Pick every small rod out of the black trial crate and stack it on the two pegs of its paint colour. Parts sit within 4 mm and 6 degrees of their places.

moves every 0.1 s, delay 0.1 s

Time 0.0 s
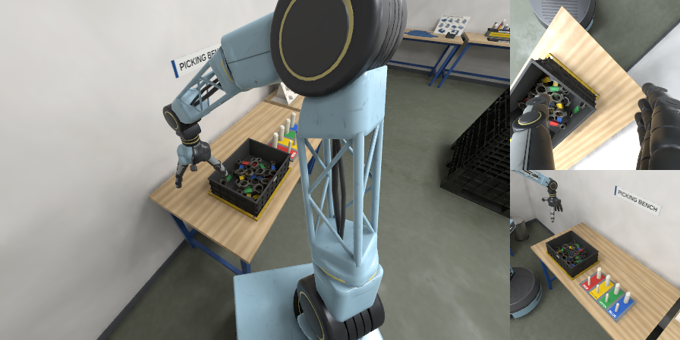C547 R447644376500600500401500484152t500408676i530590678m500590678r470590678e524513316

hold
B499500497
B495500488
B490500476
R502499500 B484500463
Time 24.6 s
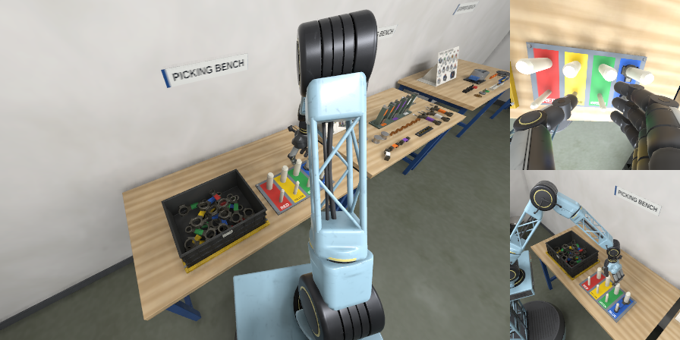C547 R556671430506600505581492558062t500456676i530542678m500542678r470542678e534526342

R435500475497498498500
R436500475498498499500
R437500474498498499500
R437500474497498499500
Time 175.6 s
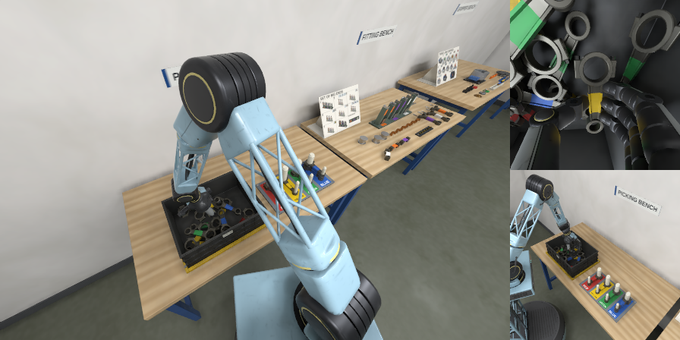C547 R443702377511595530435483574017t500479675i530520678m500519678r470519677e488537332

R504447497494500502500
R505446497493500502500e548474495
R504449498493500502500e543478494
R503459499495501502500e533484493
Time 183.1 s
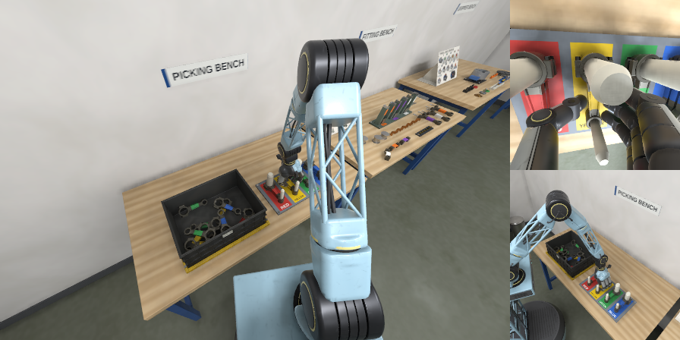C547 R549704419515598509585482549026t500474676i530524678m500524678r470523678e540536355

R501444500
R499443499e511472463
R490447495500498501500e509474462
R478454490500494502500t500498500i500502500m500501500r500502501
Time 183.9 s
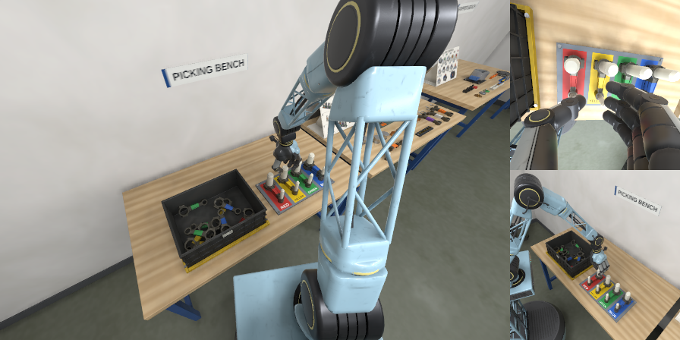C547 R535670413510599513579484560035t500470676i530528678m500528678r470528678e543516327

R443500472501484505500t500488500i500511500m500512500r500511500
R443500473501484506500i500508500r500508500
R442501473500484506500i500505500
R441500473500484506500e497498495
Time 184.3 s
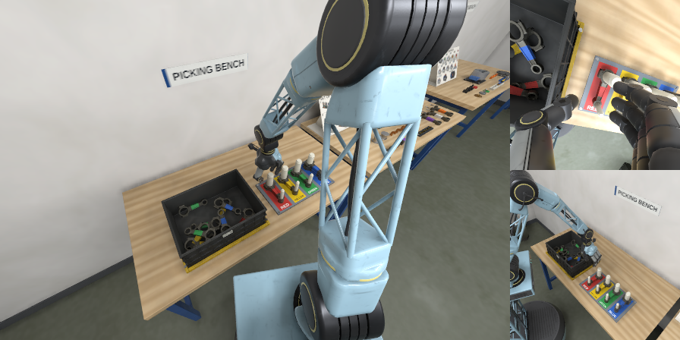C547 R511670401501599516564487576061t500457676i530541678m500541678r470541678e539513321

R442500473500484505500e498499498
R444501474500485505500
R446506476499487505500
R451512478499490505500
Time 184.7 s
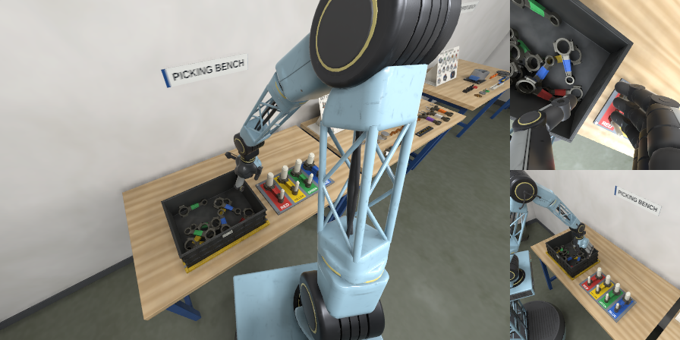C547 R487670390491598516546490588064t500455676i530543678m500543678r470543678e536513319

R460516482499493503500
R470516486500496502500
R483510492500498501500
R494504496
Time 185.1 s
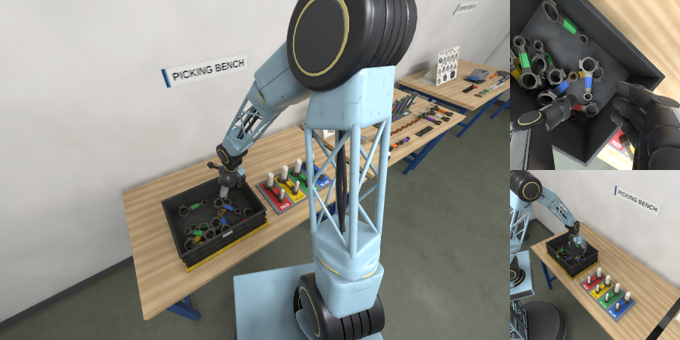C547 R470676382486598514537492593064t500455676i530543678m500543678r470543678e529515323

hold
hold
hold
R501509500501500500500t500504500i500496500m500496500r500496500
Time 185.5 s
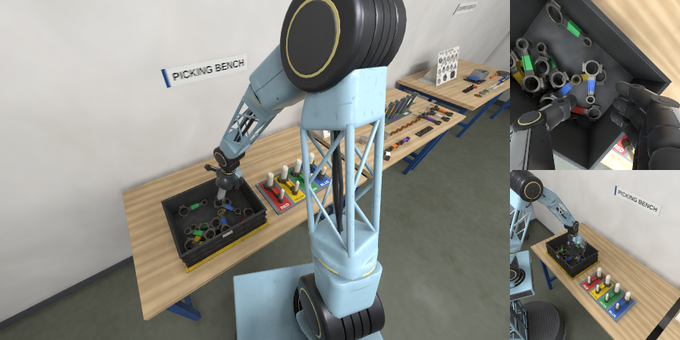C547 R469677381485598514536493593064t500455676i530543678m500543678r470543678e528516324

R501519499502501500500t500507500i500493500m500493500r500493500
R500526498503501499500t500510500i500490500m500490500r500490500
R501526498503501499500t500512500i500489500m500489500r500489500
R501526498503501499500t500503500i500498500m500498500r500498500
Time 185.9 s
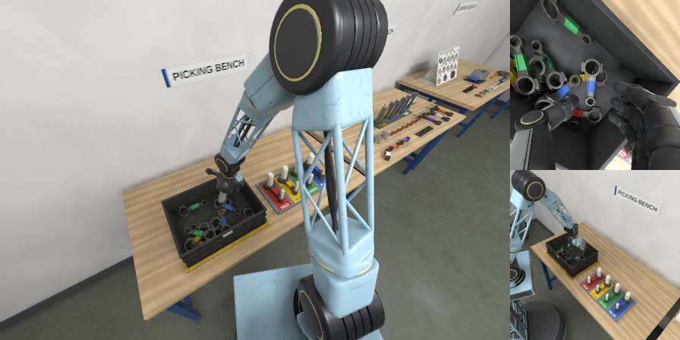C547 R469683381486598516537491592053t500461676i530537678m500537678r470537678e523518326

R502527499503501499500t500511497i500494499m500494499r500494499
R501527498504501499500t500503500i500497500m500497500r500498500
R501527498504501499500t500503500i500498500m500498500r500498500
R501526499504501499500t500510498i500494499m500494499r500494499
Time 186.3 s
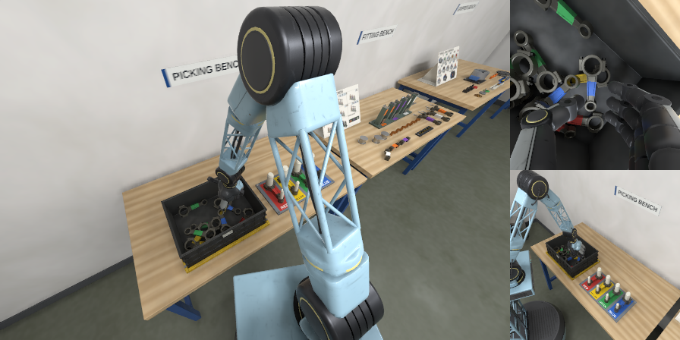C547 R469694380487597520538487591036t500470675i530530678m500530678r470530678e511523328

R501526499503501499500t500500501i500499500m500499500r500499500
R500524500502501499500t500502500i500499500m500499500r500499500
R499522501502501499500t500497501m500500501r500500501
R499520502
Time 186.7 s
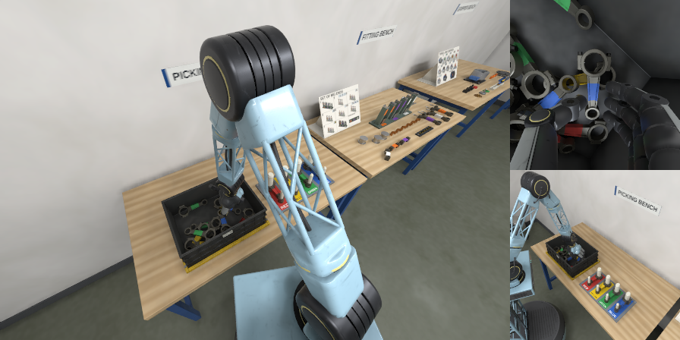C547 R470705380488597523539483590031t500473675i530527678m500527678r470527678e497529329

R499517501
R500510501
R500504501
hold
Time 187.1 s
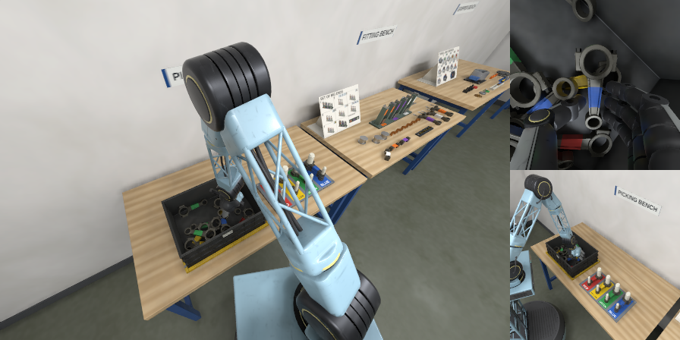C547 R469712381489596524539482590032t500472676i530527678m500527679r470527678e489535331

R500500500
hold
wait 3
Rt500503500i500497500m500495499r500496499
Rt500504500i500496500m500494499r500494499
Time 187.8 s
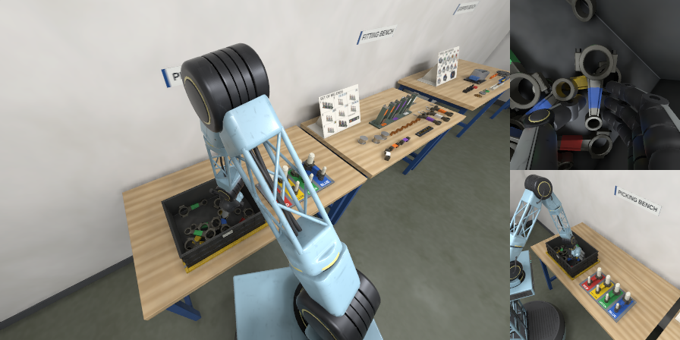C547 R469712381489596525539481590032t500472676i530527678m500527679r470527678e489535331

Rt500504500i500496500m500494500r500494500
Rt500504500i500496500m500495500r500496500
Rt500504500i500496500m500495500r500496500
Rt500499500i500496500m500495500r500501500
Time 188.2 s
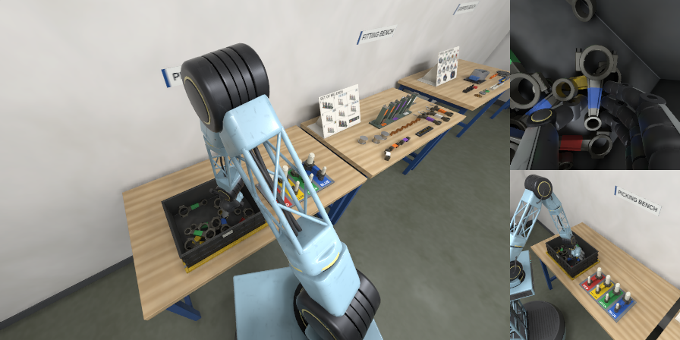C547 R469712381489596525539481590022t500476676i530523678m500521678r470522678e489535331

Rt500499500i500496500m500495500r500501500
Rt500501500i500501500m500499500r500499500
Rt500512496i500497499m500496498r500494498
Rt500521492i500492497m500491496r500488496
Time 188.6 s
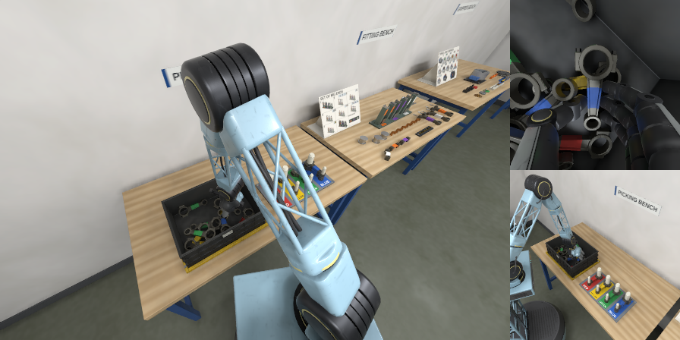C547 R469712381489596525539481590019t500475676i530520678m500517679r470522678e489535331

Rt500527488i500487495m500486494r500486495
Ri500487495
R501495500i500487495
R501487500
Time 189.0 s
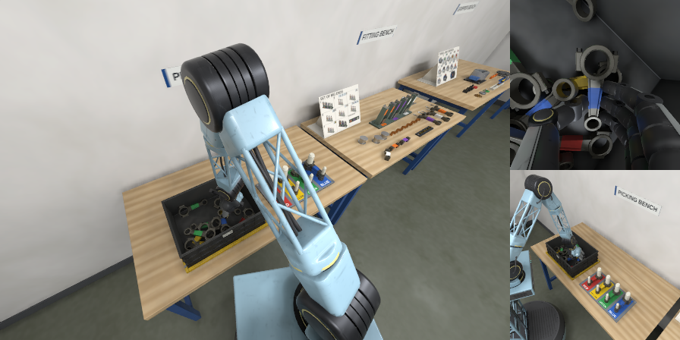C547 R469712381489596525539481590016t500478675i530520677m500517678r470519678e489535331

R500476500
R499467500499500500500
R498458499497500499500
R497450498496500498500e551470488
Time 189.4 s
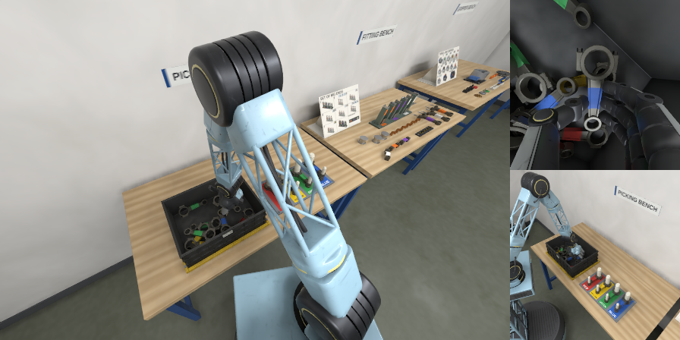C547 R469704381489596524539482590016t500478675i530520677m500517678r470519678e496529328

R496446498495500498500e553472487
R497447498495500498500
R497454498495499499500
R497464498496499499500
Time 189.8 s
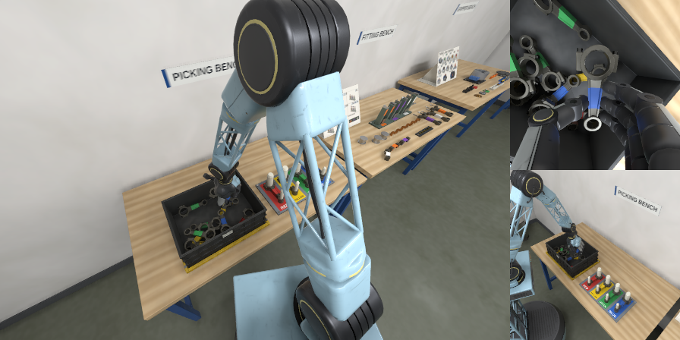C547 R468684380493598519539486591015t500478675i530520677m500517678r470519677e514518321

R498478499
R499490500
hold
hold
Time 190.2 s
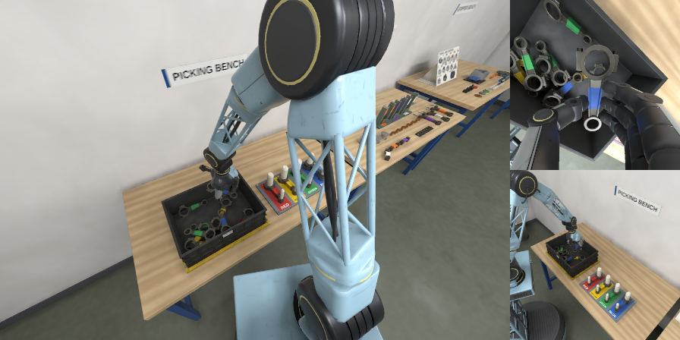C547 R467674379494599515538488592015t500478675i530520677m500517678r470519677e521514317

R500499500
hold
hold
R511498505500502501500
R523497511499503500500
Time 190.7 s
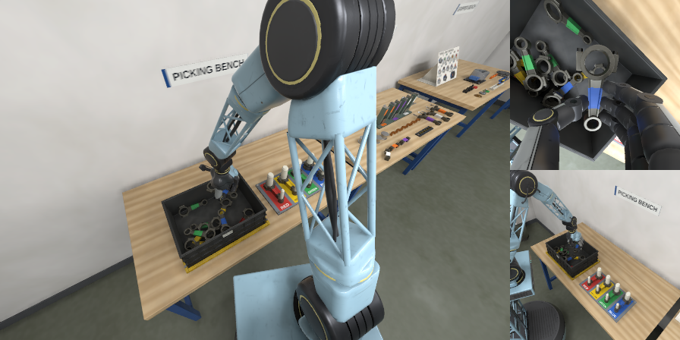C547 R467674379494599515538489592015t500478675i530520677m500517678r470519677e521514317

R539496519499504500500
R548496524499505500500
R556496527500506499500
R558497528500507499500
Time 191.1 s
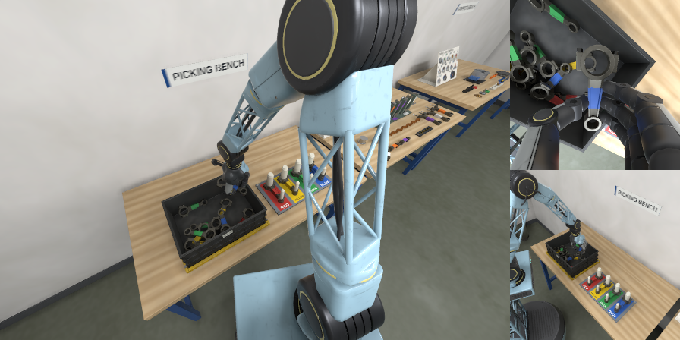C547 R481673386495599514543490590015t500478675i530520677m500517678r470519677e528513319

R559498529499508499500
R559500529499508499500
R559501529500509499500e523505513
R558501528500509499500
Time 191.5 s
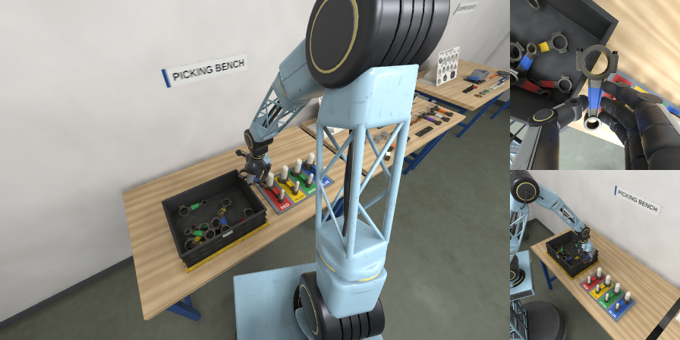C547 R505672398497599513552490585015t500478675i530520677m500517678r470519677e537514322

R558500529500509499500
R558501529500509499500
R558501529500509500500
R559501529499509500500
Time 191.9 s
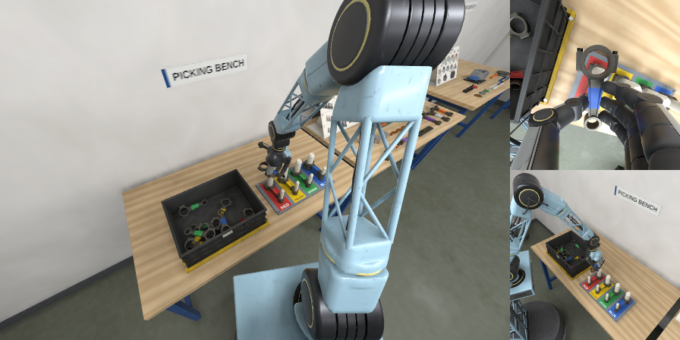C547 R528673410500599513562490578015t500478675i530520677m500517678r470519677e546516328

R559501528499510499500
R558501529500510499500
R558501529500509499500
R559501529500509499500e524514518
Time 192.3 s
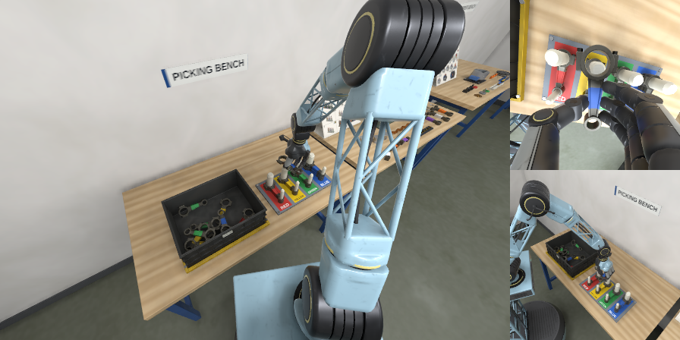C547 R552674422502599511572491569015t500478675i530520677m500517678r470519677e555521335

R558503528500509499500e525516518
R556504527500508499500
R552507526500507500500
R547511524501505500500
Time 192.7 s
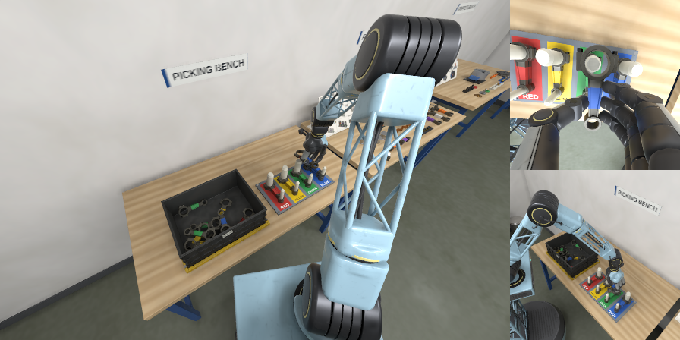C547 R576675434504600509580491559015t500478675i530520678m500517678r470519677e564528343

R539514519501503500500
R531513514501502499500
R517508508t500524489i500486495m500485494
R506502504
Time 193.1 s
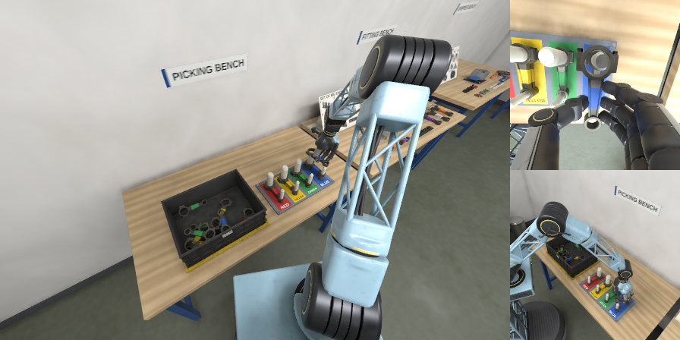C547 R593681442504600508583492555015t500478675i530520678m500517678r470519677e572536351

hold
hold
hold
R500499499
